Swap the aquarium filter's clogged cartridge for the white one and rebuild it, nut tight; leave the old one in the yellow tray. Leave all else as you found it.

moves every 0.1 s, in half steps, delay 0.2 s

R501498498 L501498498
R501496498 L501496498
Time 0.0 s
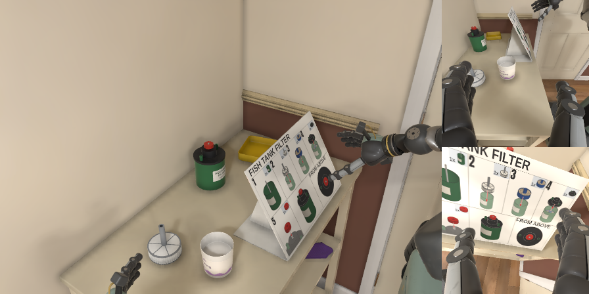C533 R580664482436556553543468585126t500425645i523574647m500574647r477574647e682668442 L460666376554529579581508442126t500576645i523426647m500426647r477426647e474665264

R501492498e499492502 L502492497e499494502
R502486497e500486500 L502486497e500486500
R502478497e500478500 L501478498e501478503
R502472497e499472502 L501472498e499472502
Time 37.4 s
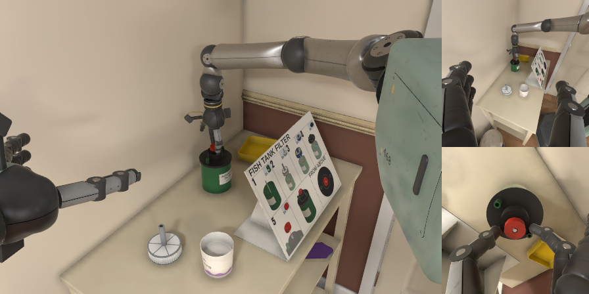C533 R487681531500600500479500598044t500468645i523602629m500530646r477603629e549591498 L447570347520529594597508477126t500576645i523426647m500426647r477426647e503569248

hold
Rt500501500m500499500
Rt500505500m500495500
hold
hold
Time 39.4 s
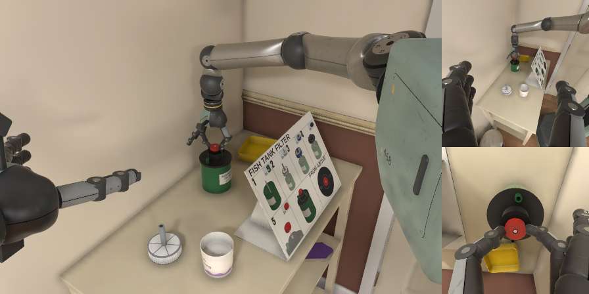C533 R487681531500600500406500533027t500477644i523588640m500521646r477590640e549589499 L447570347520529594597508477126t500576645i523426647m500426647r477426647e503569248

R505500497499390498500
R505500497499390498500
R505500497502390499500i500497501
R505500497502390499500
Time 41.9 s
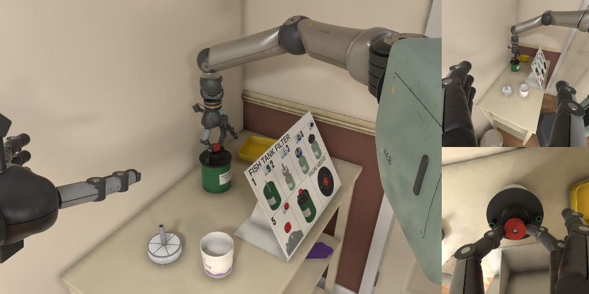C533 R487681531500600500565500576027t500477644i523577645m500521646r477587641e547579499 L447570346520529594597508477126t500576645i523426647m500426647r477426647e503569248

R503494498500508500500m500501500
R503494498501546502500t500500499
R503496498501588502500t500500499m500500499
R503496498500608500500t500498499m500502499
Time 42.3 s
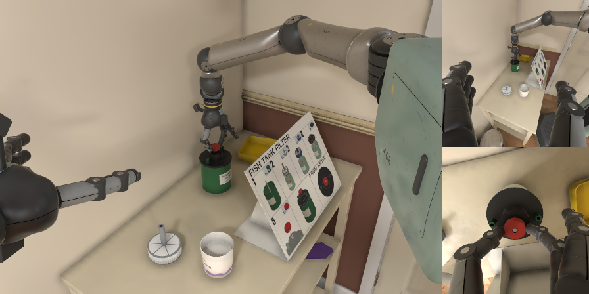C533 R487680531500600500567500574031t500474645i523577645m500523647r477587641e547579499 L447570347520529594597508477126t500576645i523426647m500426647r477426647e503569248

R502498499502608499500t500494500i500508496m500506500r500505497
R502498499503608501500t500493500i500514492m500506500r500508494
R503498498501610502500t500495501i500514492r500511492
R503498498500610500500t500498500i500513491r500510492
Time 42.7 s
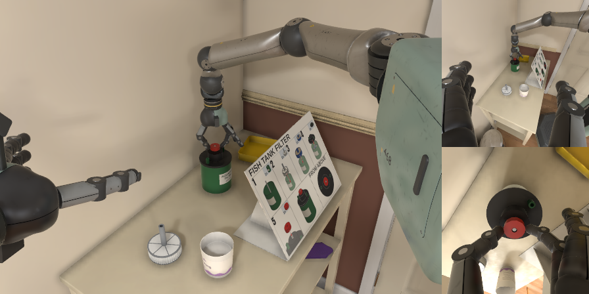C533 R487680531500600499598500520033t500473644i523577645m500524646r477587641e548580499 L447570346520529594597508477126t500576645i523426647m500426647r477426647e504569247

R502496496500608500500i500512492r500508493
R501496494501610502500t500501500i500510493m500501500r500505496
R503498498502610499500i500507495
R502498499500610500500i500503497
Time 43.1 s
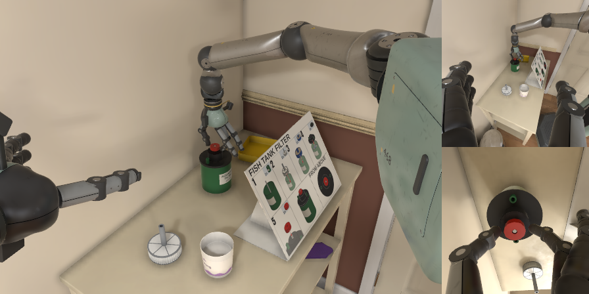C533 R487680531500600500581500442043t500468645i523593636m500529646r477598633e548583499 L447570347520529594597508477126t500576645i523426647m500426647r477426647e503569248

R501498497501612502500r500504496e493504497
R503498498502610499500i500501499r500503497
R502496496500610500500i500504497
R504498495501610502500i500504496r500504497
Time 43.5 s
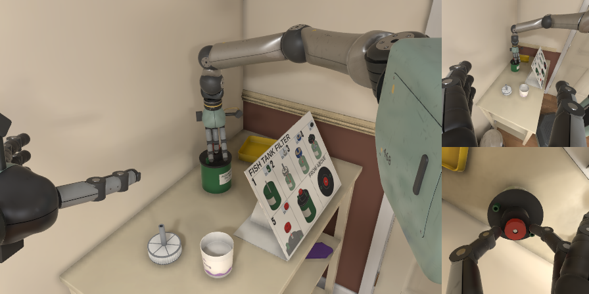C533 R487680531500600500501500400043t500469645i523600631m500530646r477600631e549584499 L447570347520529594597508477126t500576645i523426647m500426647r477426647e503569248

R503496498503610501500i500502498
R503496498500610500500r500503498
R502498496500608500500
R502498496501610502500
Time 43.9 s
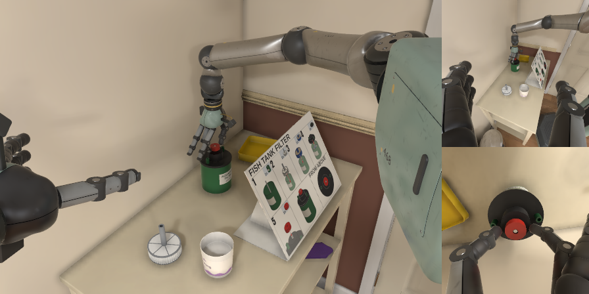C533 R487680531500600500427500432043t500469645i523602629m500530646r477602630e549586499 L447570347520529594597508477126t500576645i523426647m500426647r477426647e504569247

R501498497501610502500r500499501
R503496498500610500500
R502498496500610500500
R503498498503608501500e493504497
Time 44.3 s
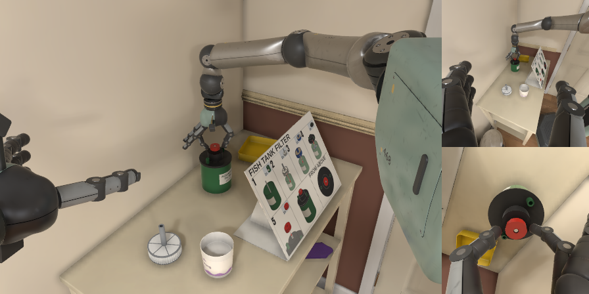C533 R487680531500600500400500508043t500469645i523602629m500530646r477602629e549588499 L447570347520529594597508477126t500576645i523426647m500426647r477426647e503569248

R503498498503608501500
R502498496501608502500
R502500496500604500500
R503498498500564500500
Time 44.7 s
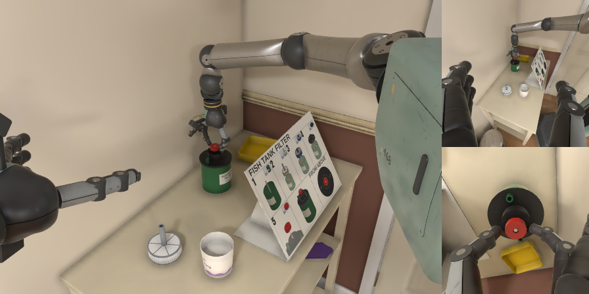C533 R487680531500600500430500572043t500469645i523602629m500530646r477602629e549589498 L447570347520529594597508477126t500576645i523426647m500426647r477426647e504569247

hold
hold
hold
Rt500501500m500499500
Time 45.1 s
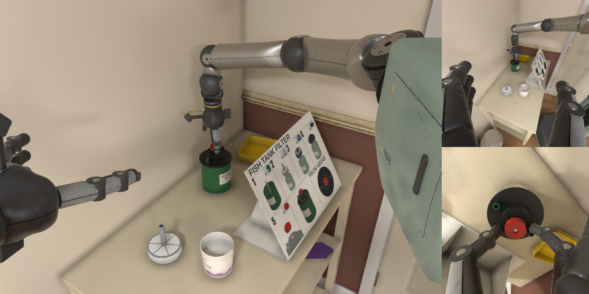C533 R487681531501600500483500599043t500469645i523602629m500530646r477603629e549591498 L447570347520529594597508477126t500576645i523426647m500426647r477426647e503569248

Rt500504500m500495500
hold
Rt500504500
Rt500504500m500496500
Rt500504500m500496500
Rt500504500m500496500
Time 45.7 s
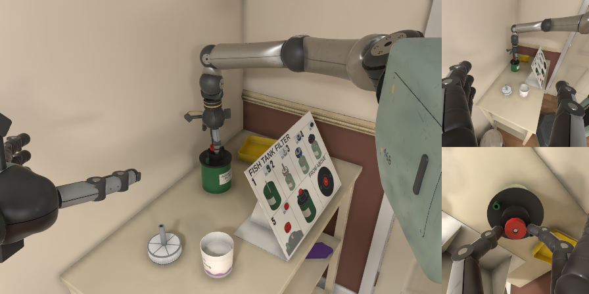C533 R487680531500600500482500598036t500472645i523602629m500526646r477603629e549591498 L447570347520529594597508477126t500576645i523426647m500426647r477426647e504569247

Rt500504500m500501500
Rt500503499m500494498
Rt500511497i500495504m500481494r500497502
Rt500518493i500494505m500470487r500494505
Rt500520492i500494505m500469486r500493505
R502496496500494500500t500521492i500494505m500469486r500494505
R502498496500454500500i500494505r500494505
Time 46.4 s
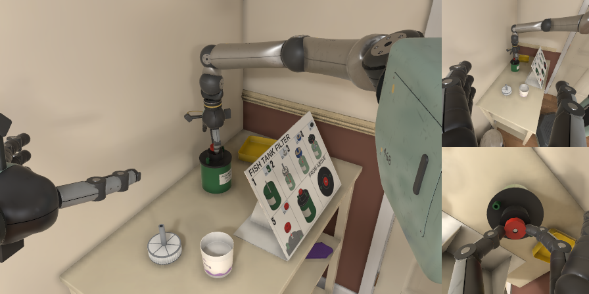C533 R487681531500600500482500598027t500476644i523598633m500521646r477599632e549591498 L447570347520529594597508477126t500576645i523426647m500426647r477426647e503569248

R502498496500412500500i500493505r500493504
R502498496500394500500i500493504r500493505
R502500496498390501500
R502500496498390501500i500494504r500493504
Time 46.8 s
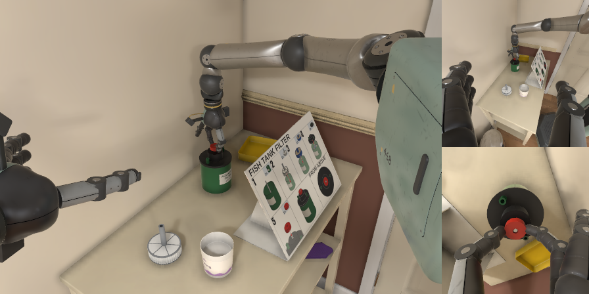C533 R487681531500600500443500582027t500477644i523591638m500522646r477591638e549590498 L447570347520529594597508477126t500576645i523426647m500426647r477426647e503569248

R502500496500390500500i500493504r500495503
R504500495499388498500
R504500495499388498500i500497502r500496502e489488498
R504500495500390500500i500497501r500497501
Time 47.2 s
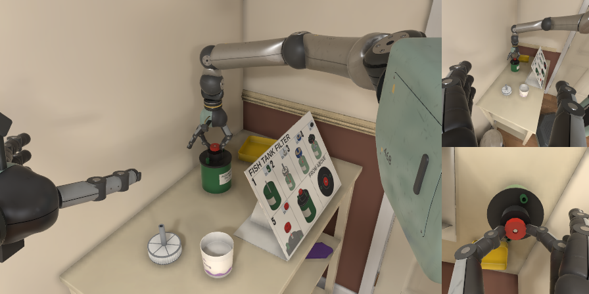C533 R487681531500600500401500513027t500477644i523584643m500522646r477585642e549589499 L447570347520529594597508477126t500576645i523426647m500426647r477426647e503569248

R504500495500390500500
R504500495499390498500i500499500r500497501
R505500497499390498500i500498501r500496501
R505500497500388500500
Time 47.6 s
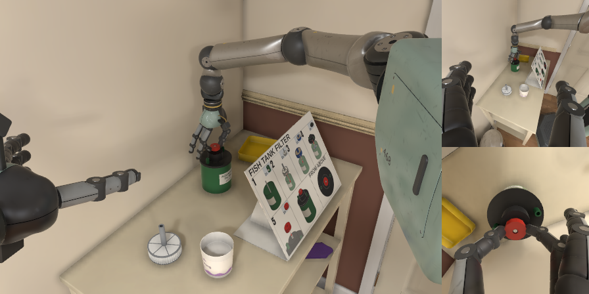C533 R486681531499600500423500436027t500477644i523580644m500521646r477581644e549586499 L447570347520529594597508477126t500576645i523426647m500426647r477426647e503569248

R505500497500388500500
R507500495502390499500
R507500495502390499500
R505500497499390498500
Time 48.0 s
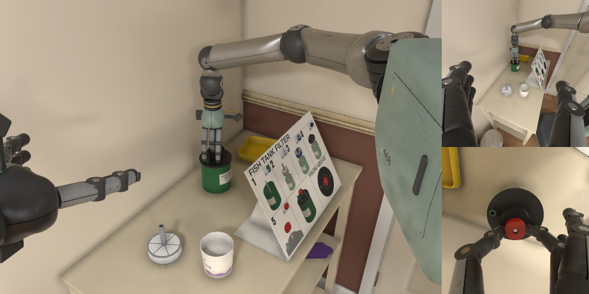C533 R486681531499600500496500400027t500477644i523578645m500521646r477577645e548585499 L447570347520529594597508477126t500576645i523426647m500426647r477426647e503569248

R506500498499390498500
R506500498500390500500
R506500498500388500500
R506500498500390500500e487488499
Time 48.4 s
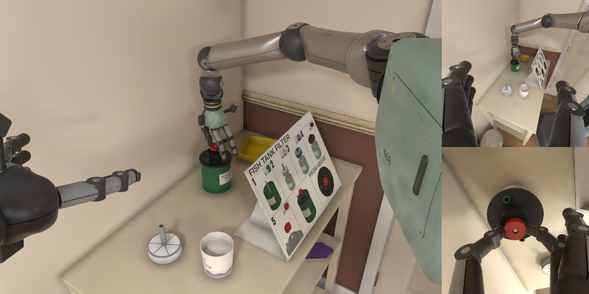C533 R486681531500600500571500429027t500477644i523578645m500521646r477577645e548583499 L447570347520529594597508477126t500576645i523426647m500426647r477426647e504569247

R506500498500390500500
R506500498500390500500
R504500499502390499500
R504500499502390499500
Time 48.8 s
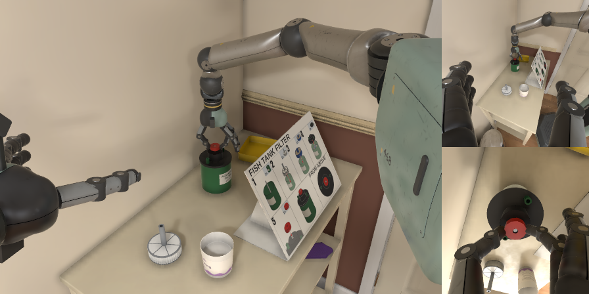C533 R486680530500600499600501505027t500477644i523578645m500521646r477577645e548580499 L447570346520529594597508477126t500576645i523426647m500426647r477426647e504569247

R504500499499398498500
R504500499499436498500
R504500499500476500500
hold
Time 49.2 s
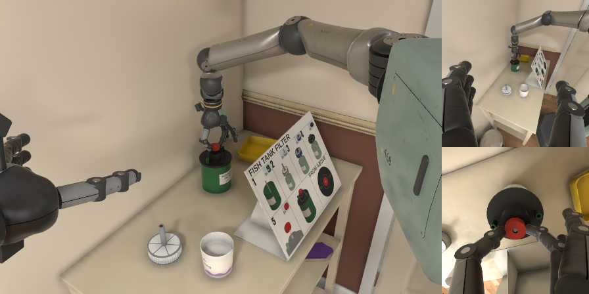C533 R487680531500600500569500573027t500477644i523578645m500521646r477577645e547579499 L447570346520529594597508477126t500576645i523426647m500426647r477426647e503569248

hold
R503498498t500515494m500477491
R502494499t500505499m500492498
R502494499t500499500m500500501
R503494498500508500500m500501500
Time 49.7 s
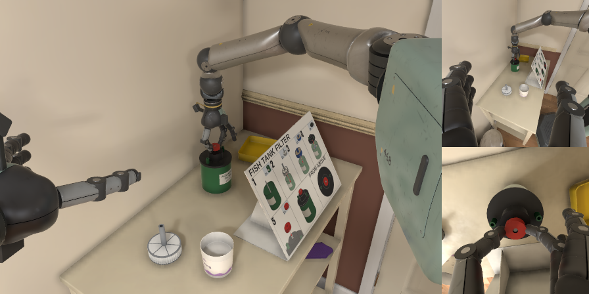C533 R487680530500600500565500576027t500477644i523578645m500522646r477577645e547579499 L447570347520529594597508477126t500576645i523426647m500426647r477426647e503569248

R503494498501546502500
R503496498501588502500t500499500m500500499
R503496498500608500500t500497500i500503499m500503500r500503499
R502498499500610500500t500493500i500510495m500506500r500510495
